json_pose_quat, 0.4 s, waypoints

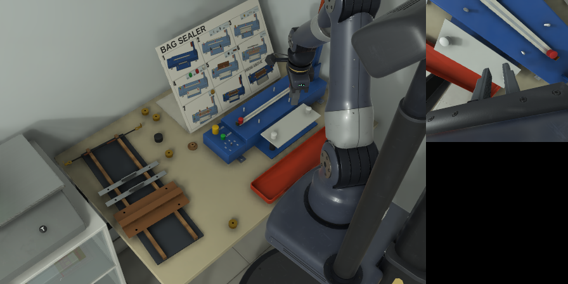R 367 -232 138, 0 -1 -100, 72 -69 1, 22. Base. Camera -176 714 1185, 44 -47 -76, -73 -68 0
{"arm": {"position": [0.367, -0.232, 0.138], "rotation": [0.003, 0.919, 0.393, 0.000], "gripper": 0.022}, "base": [0.000, 0.000, 0.000]}

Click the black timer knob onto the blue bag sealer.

{"arm": {"position": [0.460, -0.097, 0.116], "rotation": [-0.001, 0.930, 0.369, 0.002], "gripper": 0.043}}
